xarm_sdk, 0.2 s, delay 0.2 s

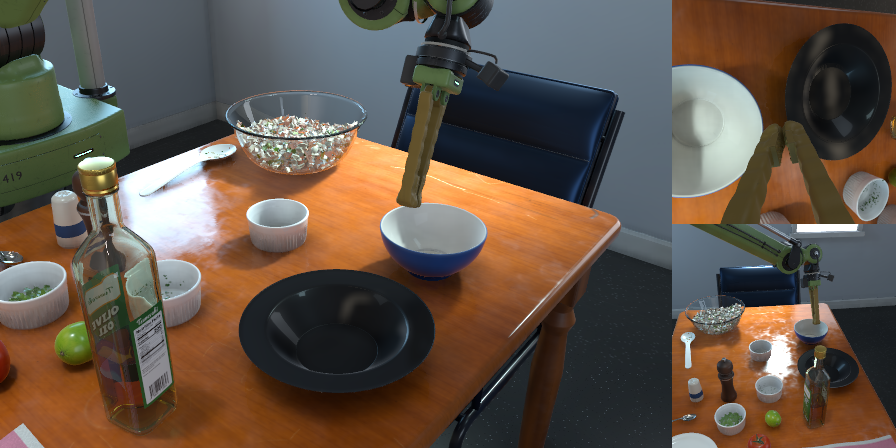R 865 112 146, 6 -42 -90, 14 -89 43, 0. Camera 1268 -532 523, -55 68 -49, 77 63 0
arm.set_servo_cartesian([865.2, 112.4, 146.3, 154.6, 0.1, 8.8])
arm.set_gripper_position(0)

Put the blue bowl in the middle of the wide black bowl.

arm.set_servo_cartesian([860.7, 155.0, 143.7, 154.9, -0.3, 8.8])
arm.set_gripper_position(354)
